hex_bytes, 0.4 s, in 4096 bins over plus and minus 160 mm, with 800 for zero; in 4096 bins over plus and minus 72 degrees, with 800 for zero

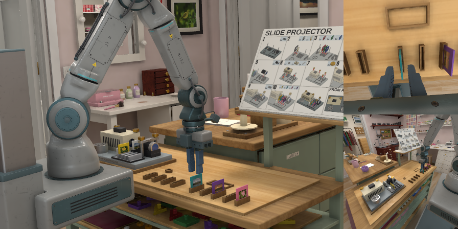R 51 426 1497, 0 100 0, 68 0 -74, 23. Base. Camera 505, -1 17 99, 100 5 0

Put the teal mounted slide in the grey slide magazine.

7FF8078DD800800800FFF800800800
